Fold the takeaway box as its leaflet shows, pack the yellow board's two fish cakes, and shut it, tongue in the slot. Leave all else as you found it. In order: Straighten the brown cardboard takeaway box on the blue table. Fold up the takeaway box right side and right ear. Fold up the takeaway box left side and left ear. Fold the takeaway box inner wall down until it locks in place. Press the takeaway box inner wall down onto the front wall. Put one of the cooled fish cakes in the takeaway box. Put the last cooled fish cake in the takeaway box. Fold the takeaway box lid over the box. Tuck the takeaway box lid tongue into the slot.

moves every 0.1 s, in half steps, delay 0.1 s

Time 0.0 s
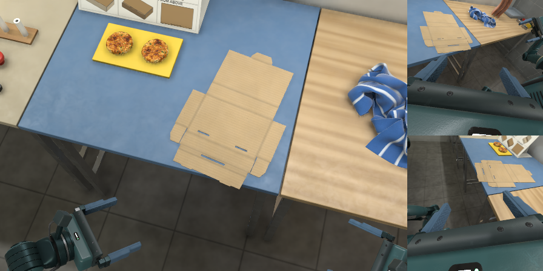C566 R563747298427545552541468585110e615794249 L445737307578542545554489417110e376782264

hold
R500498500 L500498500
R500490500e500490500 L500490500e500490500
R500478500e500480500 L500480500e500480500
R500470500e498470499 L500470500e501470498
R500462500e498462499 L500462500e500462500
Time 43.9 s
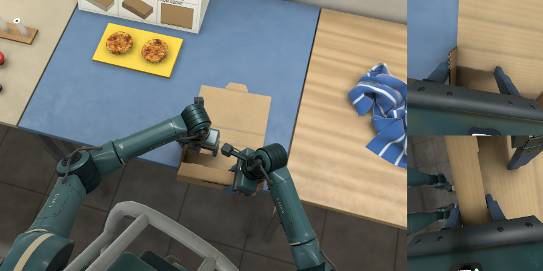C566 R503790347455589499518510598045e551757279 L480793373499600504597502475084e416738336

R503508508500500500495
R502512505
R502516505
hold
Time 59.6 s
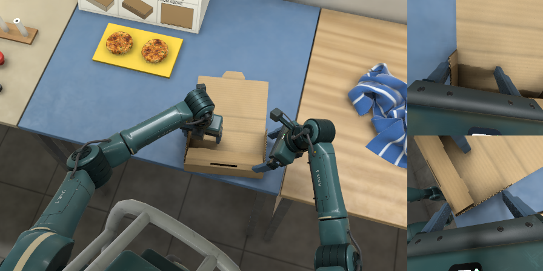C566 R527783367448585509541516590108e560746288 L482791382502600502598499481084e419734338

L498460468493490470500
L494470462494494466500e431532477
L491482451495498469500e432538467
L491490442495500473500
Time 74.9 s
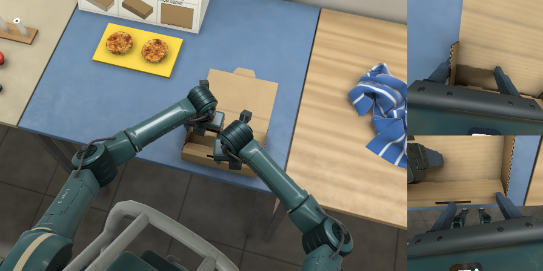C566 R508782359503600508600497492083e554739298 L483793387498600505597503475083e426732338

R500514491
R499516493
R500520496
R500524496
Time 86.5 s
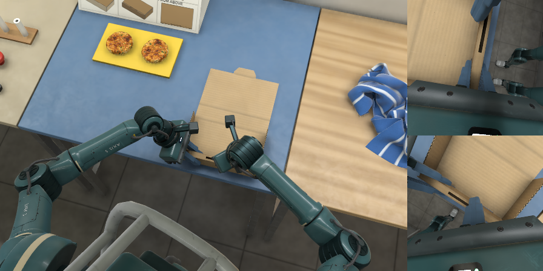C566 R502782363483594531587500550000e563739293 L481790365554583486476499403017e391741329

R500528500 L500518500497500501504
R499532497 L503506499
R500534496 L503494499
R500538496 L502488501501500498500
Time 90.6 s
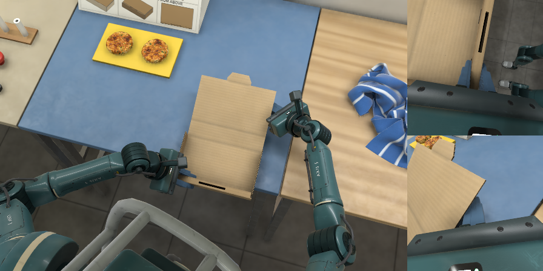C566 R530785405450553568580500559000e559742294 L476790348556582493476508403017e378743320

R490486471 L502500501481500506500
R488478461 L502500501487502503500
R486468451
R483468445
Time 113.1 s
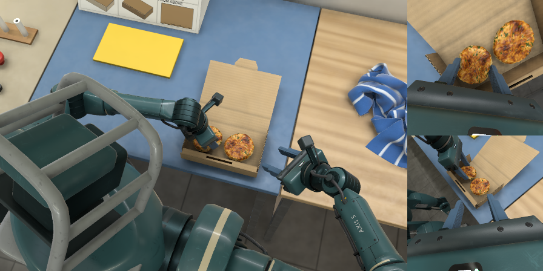C566 R529753352447567552570500572050e569686256 L488790381521597514555500416060e402740383

L499502502
L497480501
L495458502
L492442503
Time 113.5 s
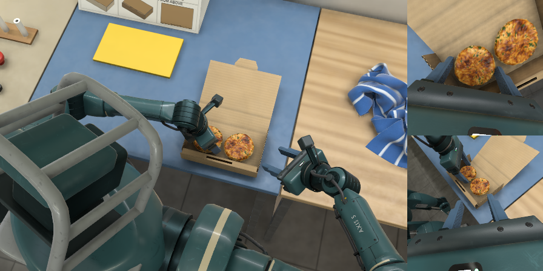C566 R530753352447567552570500572050e569686256 L487788381522597514554500416088e402739384

L489434504499500497460
L481428511503510488460
L472432522506520478460
L458446544508526470460
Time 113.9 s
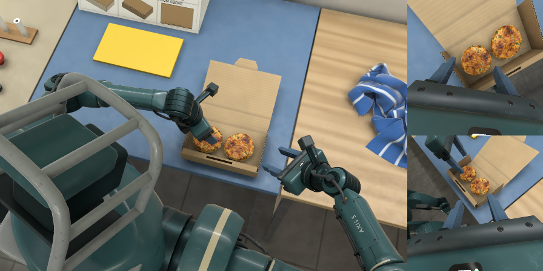C566 R530753352447567552570500572050e569686256 L484773383529595515550498413070e393734389

L450464562507530468460
L448484575507530468460
L453500586507528468460
L463516593506526470462
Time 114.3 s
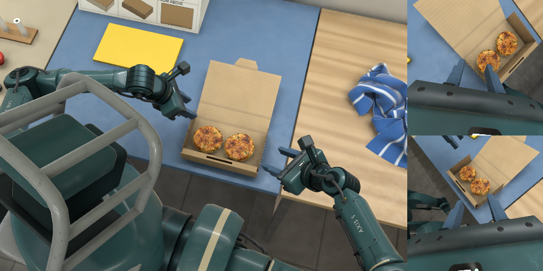C566 R529753352447567552570500572050e569686256 L473766398554584511529494404034e367731387

L476528595507524472500
L490538598508522475500
L503544597508520475500
L520548590507520477500
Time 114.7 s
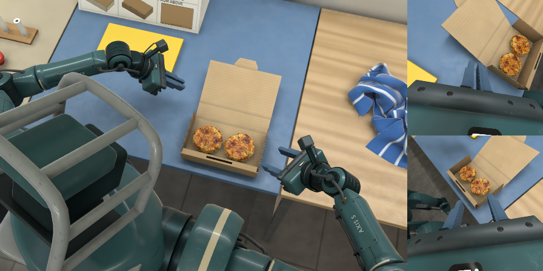C566 R529753352447567552570500572050e569686255 L469773419571570503510494401000e364733384

L532550585506518478500
L539546570506516483500
L543542557506514487500
L541534544505512489500
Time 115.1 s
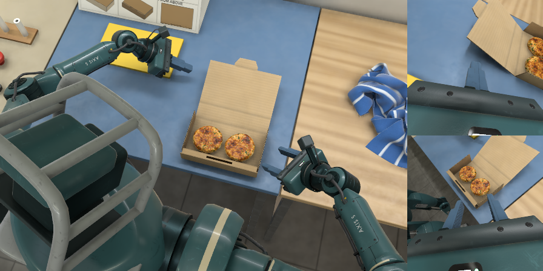C566 R529753352447567552570500572050e569686256 L475783437581559496497498400000e383739385

L532524529502508492500
L522514515502504496500
L511506505
hold
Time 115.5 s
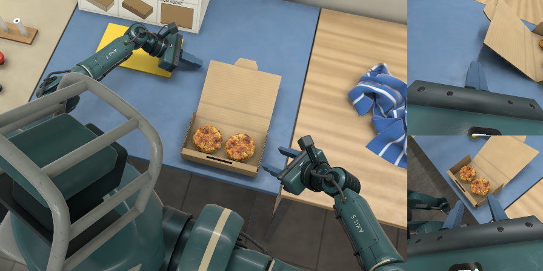C566 R530753352447567552570500572050e569686256 L481788443584554493492500400000e396737386

L501500498500500500500
L501500498
hold
hold
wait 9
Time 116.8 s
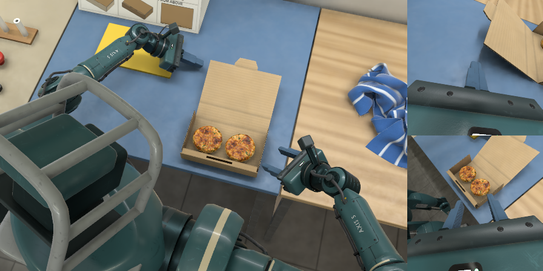C566 R529753352447567552570500572050e569686256 L481788443584554493492500400000e396737386

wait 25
R505506489498504508540
R508514479493508519540
R502522470490516535540
R489530463485522548540
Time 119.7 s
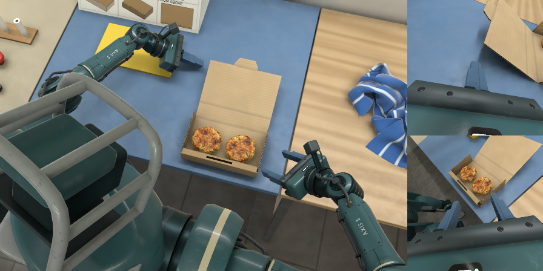C566 R530757347439559553574519565077e568685254 L481788443584554493492500400000e396737386

R467532468483526554538
R442530478483528558500
R422528491482528560500 L502500501
R411526499482526560500 L507500499
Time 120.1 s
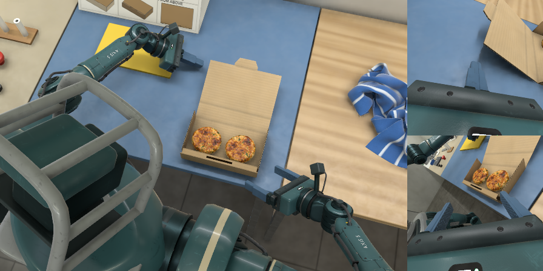C566 R518763343430539560570554547108e569692255 L481788443584554493492500400000e396737386

R405522507483526558500 L525502494
R404520515481526557500 L540502491
R409518522480526559500 L547502490
R416514526482528560500 L546500489
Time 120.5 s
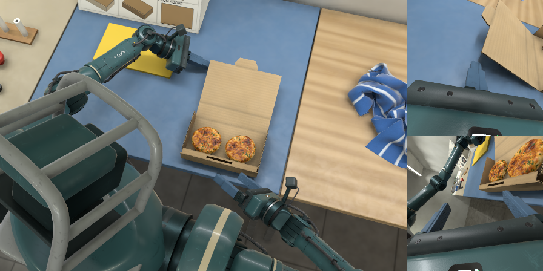C566 R495768347432513572540589522110e568712259 L490789441584554493492500400000e403736386

R427512531481528557500 L531480486500502500500
R439512534482526556500 L512458479500506500500
R451510541487520545500 L496450471500508500500
R463510544490514530500 L491448464500508500500
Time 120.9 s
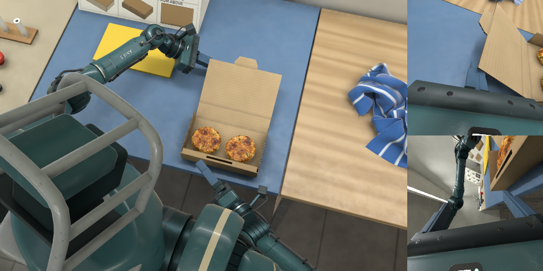C566 R482771355443498582506600507110e559735260 L492780436583554490488500401000e399736387

R480508541494508517500 L489448459500508500500
R493504532 L487452454500510500500
R500502518 L486458451500510500500
L486462446498510499500
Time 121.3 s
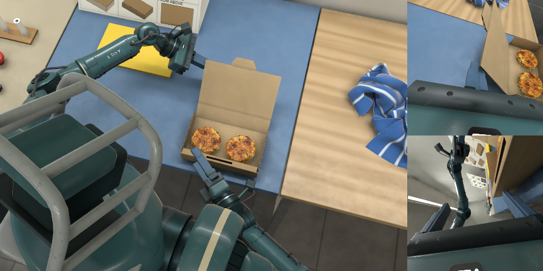C566 R481772361445496584501600505110e554742263 L489769425582555484481500402000e387735388

R500500500 L486466442498510499500
L484470441500510500500
L483476438500510500500
L482484436498510499500
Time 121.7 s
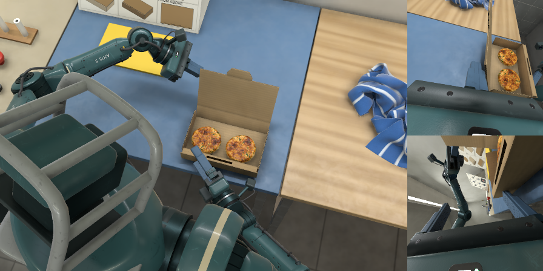C566 R481772361445496584501600505110e554742263 L486764414581555479475500403000e378735387

L482490436
L484496437500504500500
L483504438503502508500
L483512438504502515500
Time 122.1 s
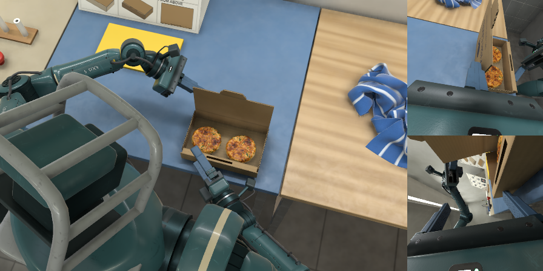C566 R481772361445496584501600505110e554742263 L483763399579557477472500404000e370735385

L485520439506500519500
L486528442506500523500
L487536454506502525500
L492538467506500523500
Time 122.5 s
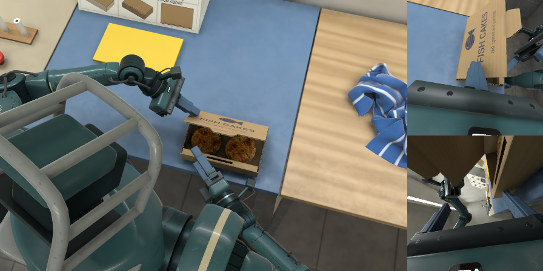C566 R481772361445497584501600505110e554742262 L480769387568570480472500404000e369733386

L494532479505500518500
L496520489502502510500
L499512497
hold
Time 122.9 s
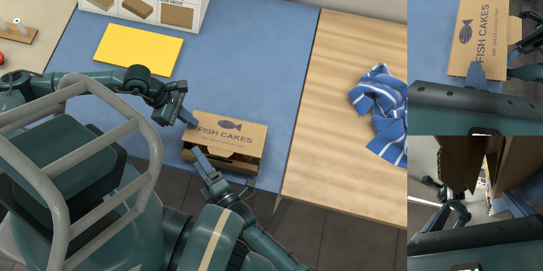C566 R481772361445496584501600505110e554742263 L479774384562576481471500404000e371733387

hold
L500500500
hold
hold
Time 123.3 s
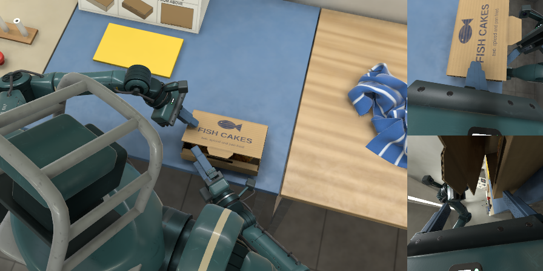C566 R481772361445496584501600505110e554742263 L479774384562576481471500404000e371733387

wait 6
R512498486493504501460
R526496470486510502460
R547494463483512503460e522448460
R571492464480514504460e535424466
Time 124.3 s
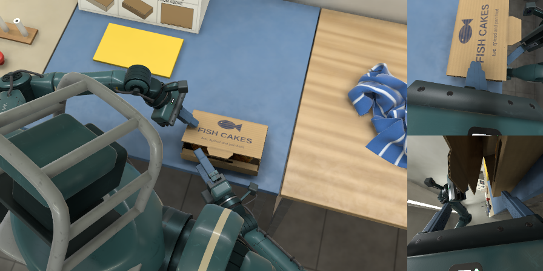C566 R485771356449502586500600498096e557736256 L479774384562576481471500404000e371733387

R585492472479516503460e539414475
R587492482479516503460
R588494492480514504460
R589496501479514503466
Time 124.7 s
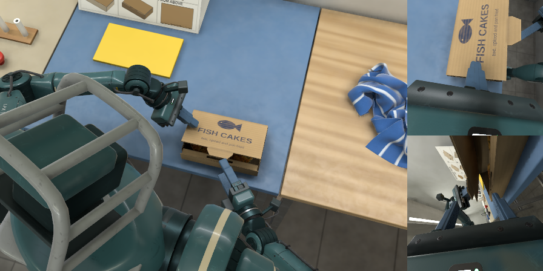C566 R506769351460517590496598480055e565716253 L479774384562576481471500404000e371733387

R575502515478516505500
R555506525479516503500
R528508529487510500500
R501510530496504500500
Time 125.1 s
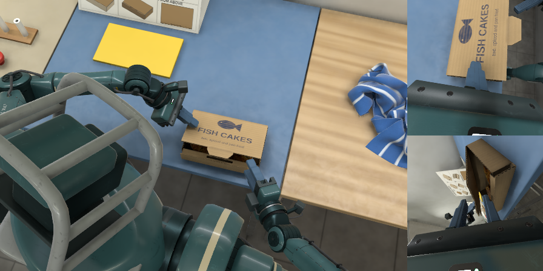C566 R518770355469529590492594467030e567709254 L479774384562576481471500404000e371733387

R491510531
R488510530
R491508522
R495506515
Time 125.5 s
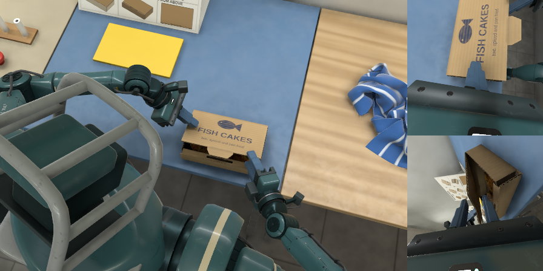C566 R516772361470529591491594467030e565719255 L479774384562576481471500404000e371733387

R496502507
R498500504
hold
R500500500500500500470
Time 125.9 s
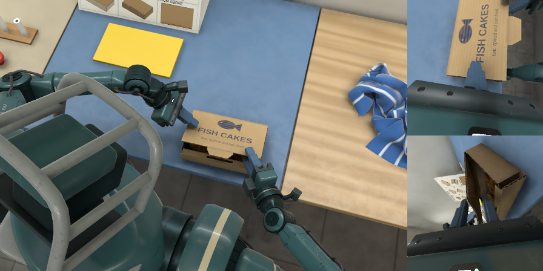C566 R516772363470529591491594467030e565720255 L479774384562576481471500404000e371733387

hold
hold
hold
hold
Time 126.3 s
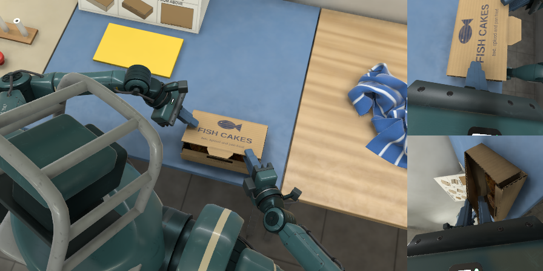C566 R516772363470529591491594467005e565720255 L479774384562576481471500404000e371733387

hold
L501496498
L504484493500498504500
R501504498 L510470485498498508500
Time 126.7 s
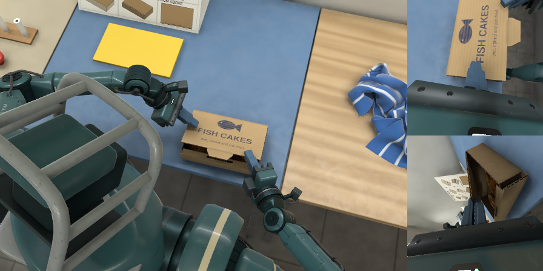C566 R516772363470529591492594467002e565720255 L479773384562577481472500404000e371733387

L522462464497498510500
L534460445497498512500
L543468434498498513500
L547478432499496511500
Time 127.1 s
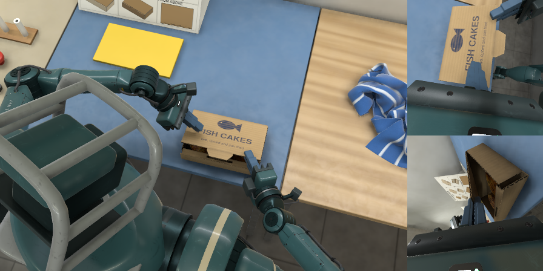C566 R516772363470529591492594468002e564721255 L485765375556581481473496404000e383730390

L546488433497496510500
L543498439497498512500
L532508458497498510500
L519514476498498508500
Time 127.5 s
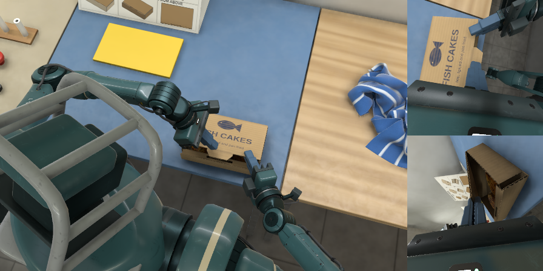C566 R516772363470529591492594468002e564721255 L495763361549585481476492403000e398730390

L507510490
hold
hold
hold
hold
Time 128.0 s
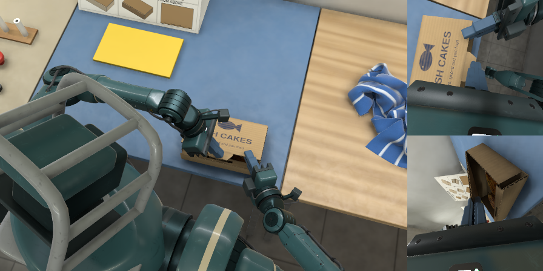C566 R516772363470529591492594468002e564721255 L496765359547586480477490403000e400731390

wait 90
L501510498
L500518496
L500520496
L500520496
